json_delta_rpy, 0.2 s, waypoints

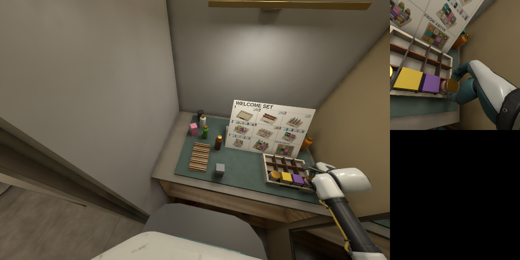R 409 -491 103, -5 -14 -99, 93 -36 0, 37, tips 15 19 125, 24 70 125, 7 71 125, -10 43 56, -22 41 51. Base. Camera 68 10 719, 65 13 -75, 20 -98 0

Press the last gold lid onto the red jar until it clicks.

{"arm": {"position": {"x": 0.5, "y": 0.2, "z": -0.9}, "rotation": {"roll": 0.2, "pitch": 0.3, "yaw": 0.0}, "grip": 0.23, "thumb": {"thumb_x": 0.9, "thumb_y": 9.6, "thumb_z": -1.8}, "index": {"index_x": -1.5, "index_y": -5.2, "index_z": -1.0}, "middle": {"middle_x": -0.2, "middle_y": -4.3, "middle_z": -1.4}, "ring": {"ring_x": -0.2, "ring_y": 0.3, "ring_z": -0.2}, "little": {"little_x": 0.4, "little_y": 0.0, "little_z": 0.0}}}
